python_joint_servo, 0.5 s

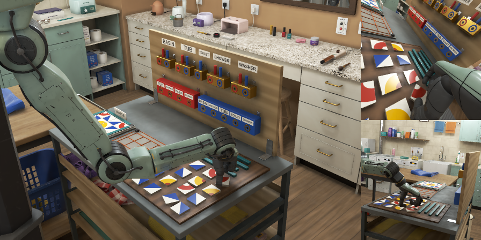R joints 42 20 75 32 -74 -59, 582 -292 25, 2 1 -100, 97 25 2, 28, tips 22 24 129, 22 89 130, 8 53 90, -14 48 80. Torso joints 767. Base. Camera -563 -786 893, 78 44 -45, 48 -88 -4
arm.servo_j([0.731, 0.341, 1.314, 0.567, -1.297, -1.036])
arm.gripper.move(0.028)
arm.move_thumb(0.022, 0.024, 0.129)
arm.move_index(0.022, 0.089, 0.130)
arm.move_middle(0.008, 0.053, 0.090)
arm.move_ring(-0.014, 0.048, 0.080)
torso.move(0.767)
base.move(0.000, 0.000, 0.000)

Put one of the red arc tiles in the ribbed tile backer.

arm.servo_j([0.736, 0.344, 1.265, 0.580, -1.257, -1.074])
base.move(0.000, 0.000, 0.001)
